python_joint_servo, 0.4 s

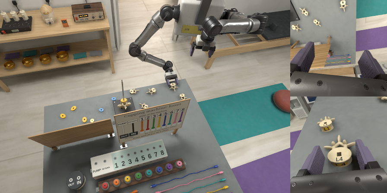R joints 22 41 -94 112 -63 -65 -75, 337 -111 33, 92 30 -25, 31 -95 0, 67. L joints 119 4 -93 71 -63 98 -112, 515 -56 560, 0 0 -100, 0 100 0, 94. Torso joints 614. Base. Camera 1289 -362 1258, -54 1 -84, -6 100 5
right.servo_j([0.380, 0.724, -1.646, 1.957, -1.092, -1.141, -1.308])
right.gripper.move(0.067)
left.servo_j([2.070, 0.073, -1.619, 1.241, -1.094, 1.719, -1.948])
left.gripper.move(0.094)
torso.move(0.614)
base.move(0.000, 0.000, 0.000)

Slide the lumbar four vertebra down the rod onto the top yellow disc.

right.servo_j([0.380, 0.725, -1.646, 1.958, -1.092, -1.140, -1.308])
right.gripper.move(0.037)
